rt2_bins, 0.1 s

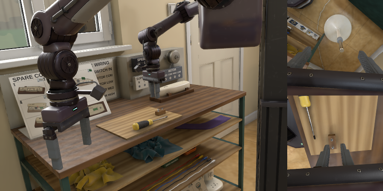R 391 -196 861, 0 0 -100, 86 -51 0, 24. L 382 482 912, 0 0 -100, 0 100 0, 110. Base. Camera 17 939 1182, 34 -90 -26, -94 -33 -8

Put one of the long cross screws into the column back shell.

0 128 128 122 128 128 128 198 128 128 128 128 128 128 0 128 128 128
